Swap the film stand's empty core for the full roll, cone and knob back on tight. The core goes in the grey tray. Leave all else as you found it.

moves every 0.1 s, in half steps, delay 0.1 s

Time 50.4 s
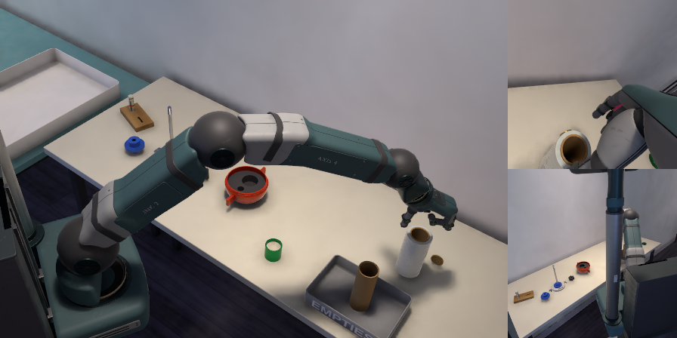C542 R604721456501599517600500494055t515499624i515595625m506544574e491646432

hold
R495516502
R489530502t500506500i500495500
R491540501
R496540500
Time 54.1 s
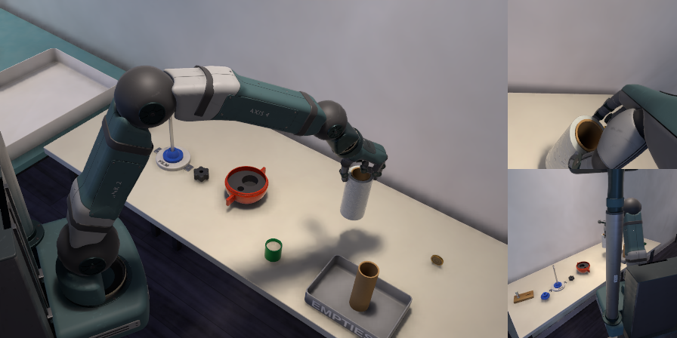C542 R563705481498599517599500515034t515514624i515580625m506545563e457624433

R407476563500482500500
R407476563501482503500
R407476565499480502500
R407476565499478502500
R407476565499478502500
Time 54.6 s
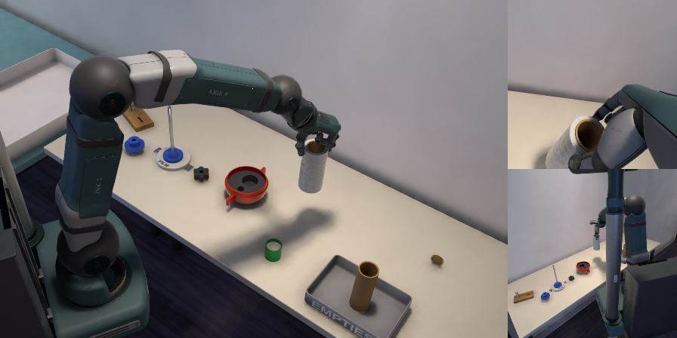C542 R538698496495599516595500533034t515514624i515580625m506545563e442620430

R407476565502478501500t500518497
R407476565502476501500
R404476566499476502500
R404474566499476502500
R404476566501474503500
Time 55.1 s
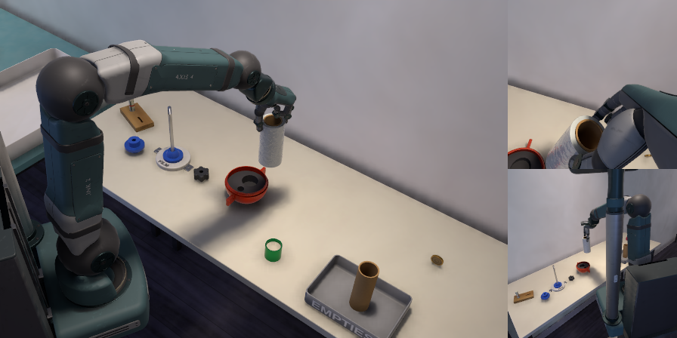C542 R511691513491599514584500554034t515513624i515580625m506545563e433619426

R404474566502474501500
R404474566502474501500
R404474566502474501500
R402476565499474502500
R402476565499474502500
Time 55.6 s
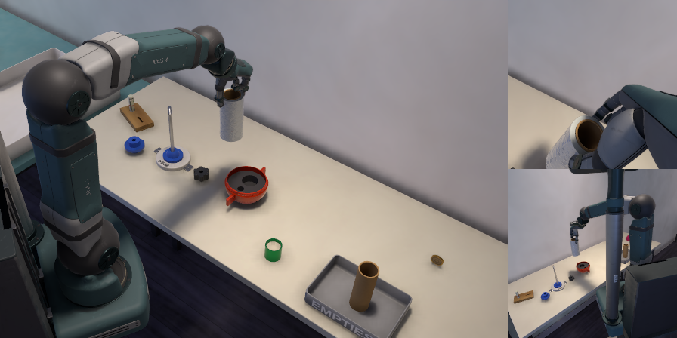C542 R487685529488599512569500572034t515513624i515580625m506545563e431619424

R402476565502474501500
R403476563502474501500
R403476563499476502500
R408480561499478502500
R417490554502480501500
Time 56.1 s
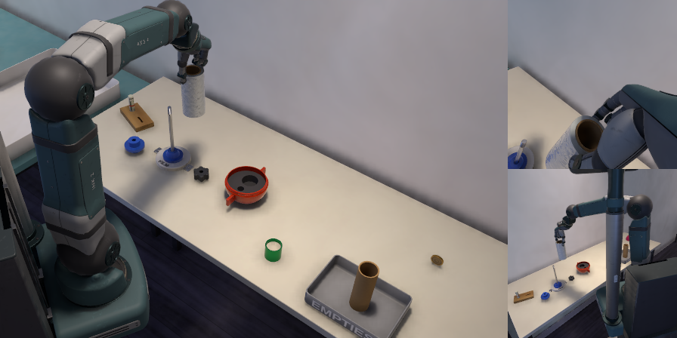C542 R465679542486599509553500585034t515513624i515580625m506545563e431619429

R435502541502484501500
R457518528
R476520517501496503500
R489512506500498500500
hold
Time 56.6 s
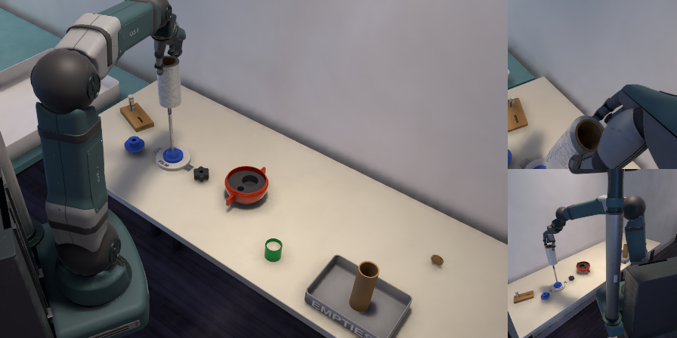C542 R453682550484598508544500590034t515513624i515580625m506545563e432619433

hold
hold
R498520499
R498546499
R500570500500500500500
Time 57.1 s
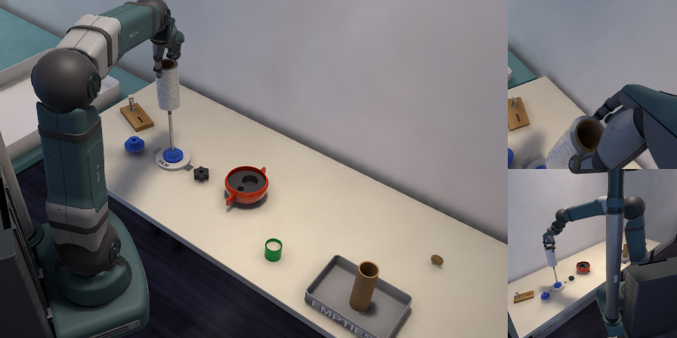C542 R453689550484598508544500590034t515513624i515580625m506545563e432619434

R500586500
R500598500
R498602499
R500598500
R500590500
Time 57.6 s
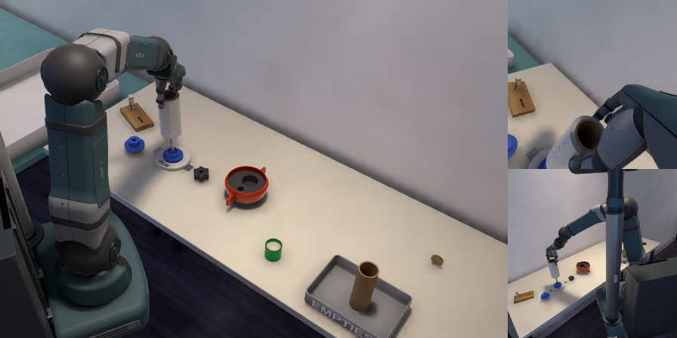C542 R452715550484598507544500590034t515513624i515580625m506545563e434621442

R501576498
R501562498
R500544500
R500530500
R501514498
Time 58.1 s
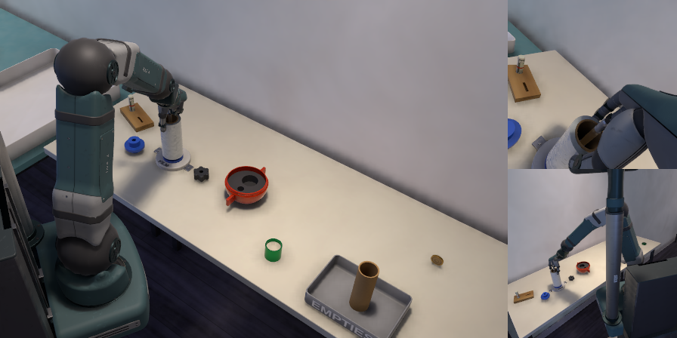C542 R452727550484598508544500590034t515513624i515580625m506545563e435623450

hold
hold
hold
R500500500500500500500
hold
hold
hold
R500500500
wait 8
Rt500510499i501490499
Rt500501500i500499500
Rt500498500i500502500
Rt500496500i500504500
Rt500495500i500506500m500499502
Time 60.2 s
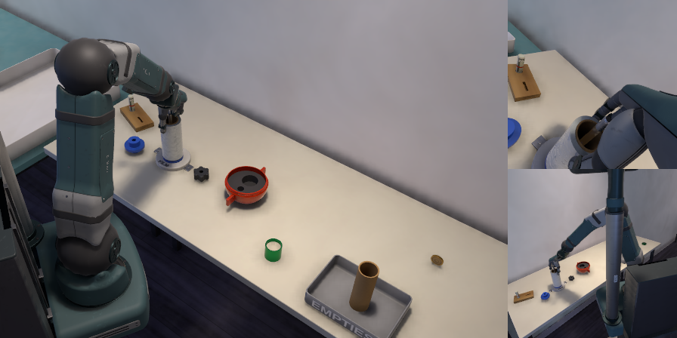C542 R452727550484598508544500590037t515511624i514582625m506545563e435623449

Rt500495500m500499506
Rt501498500m500498507
Ri501500500m500499507
R500490500t501497500i501503500m500500505
R500472500499496497500t500497500m500501504
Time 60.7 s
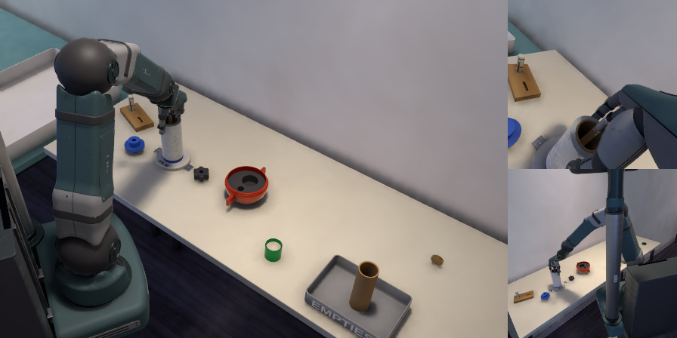C542 R452727550484598508544500590043t515507624i515587625m506543571e435623449

R500446500498492495500
R498420499498492495500
R485428505498488493500
R461474513497480492500
R441526520497474492500
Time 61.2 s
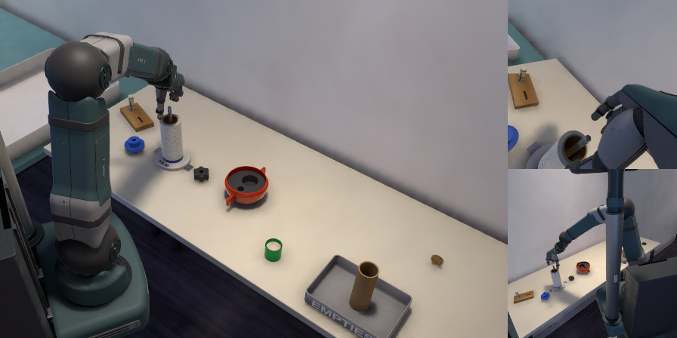C542 R449712551489599505534499594048t515504624i515590625m506544574e433621443

R430562525497474492500
R427576523498474493500t500506500i500495500
R425582523498472493500
R429580522498474493500i500495500
R437574519500478494500t500503500i500497500
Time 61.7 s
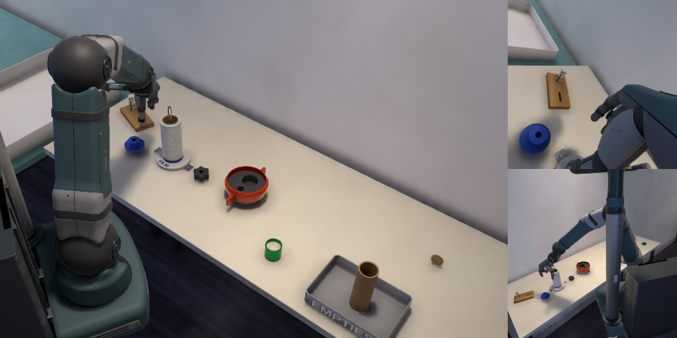C542 R431732557497600500509500600040t516509624i515585625m506544574e431626457

R450564513500482494500t500513499i500487499m500500498
R467554509500488496500t500505500i500495500m499500500
R481540505501492498500t500499500i500501500m500500501
hold
R498504499
